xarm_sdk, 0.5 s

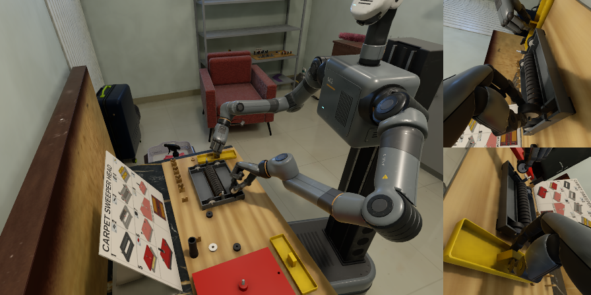R 542 -236 43, 38 2 -93, 23 97 12, 0, tips 16 35 123, 25 59 125, 6 44 72, -13 40 64. L 504 53 87, 65 12 -75, -42 88 -22, 2, tips 16 -33 123, 24 -58 125, 6 -45 63, -14 -43 56. Base. Camera 633 766 748, -10 -82 -56, -99 13 -3
right.set_servo_cartesian([541.5, -235.5, 43.3, 172.6, 21.1, 163.8])
right.set_gripper_position(0)
right.move_thumb(16.0, 34.9, 123.0)
right.move_index(24.6, 58.9, 124.6)
right.move_middle(5.6, 44.0, 71.8)
right.move_ring(-13.2, 40.4, 63.5)
left.set_servo_cartesian([504.3, 52.8, 87.1, -163.4, 38.6, -144.2])
left.set_gripper_position(16)
left.move_thumb(15.7, -32.8, 123.3)
left.move_index(24.5, -57.6, 124.6)
left.move_middle(5.6, -44.6, 63.5)
left.move_ring(-13.6, -42.8, 56.3)
base.move(0.0, 0.0, 0.0)

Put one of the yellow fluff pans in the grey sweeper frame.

right.set_servo_cartesian([541.5, -235.5, 43.3, 172.6, 21.1, 164.0])
right.move_thumb(18.6, 46.6, 119.5)
right.move_index(23.6, 46.8, 119.6)
right.move_middle(5.6, 44.1, 65.5)
right.move_ring(-13.3, 41.5, 57.6)
left.set_servo_cartesian([503.7, 52.7, 79.3, -163.0, 38.3, -143.4])
left.set_gripper_position(0)
left.move_thumb(18.6, -45.3, 119.7)
left.move_index(23.5, -45.4, 120.0)
left.move_middle(5.6, -44.7, 63.4)
left.move_ring(-13.4, -42.3, 56.6)
